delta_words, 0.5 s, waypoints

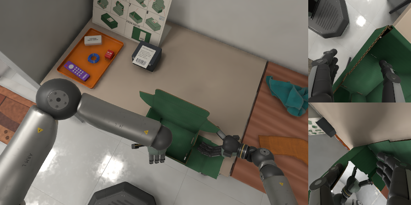R 236 876 177, -82 39 41, 3 75 -66, 85, tips 0 -52 145, 23 51 146, 0 51 147, -23 51 147. L 23 892 141, -4 100 4, -10 -4 99, 107, tips 0 61 150, 23 -64 150, 0 -64 150, -23 -63 150. Base. Camera 942, 2 93 36, 100 -2 0

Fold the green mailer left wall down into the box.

R left 1 down 8 near 3 tipaway 0 close 1t500501500i500517497r500500499 L left 39 down 27 away 5 tipnear 6 cw 20 tipright 1 close 31t500479500i500510500m500510500r500510500 B500500500
